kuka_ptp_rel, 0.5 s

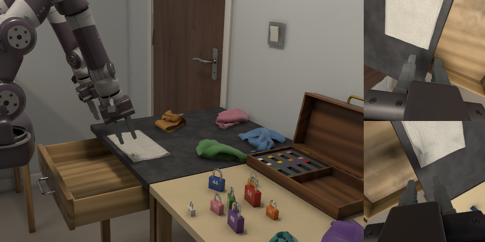R joints -11 17 11 130 -51 5 -19, 413 -137 912, 32 0 -95, 93 -17 32, 31. L joints -14 14 17 126 -43 7 -30, 414 121 913, 33 0 -95, -94 -8 -32, 31. Torso joints 664. Base. Camera -15 -1278 1363, 45 84 -31, 88 -47 2

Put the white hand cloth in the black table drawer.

R: PTP_REL {A1 2.75, A2 3.31, A3 -6.63, A4 -2.54, A5 44.52, A6 9.87, A7 -37.51}
R: GRIP(36.4)
L: PTP_REL {A1 4.32, A2 11.65, A3 -22.36, A4 7.01, A5 35.18, A6 7.87, A7 -34.25}
L: GRIP(36.2)
SET_torso({t1 6.1})
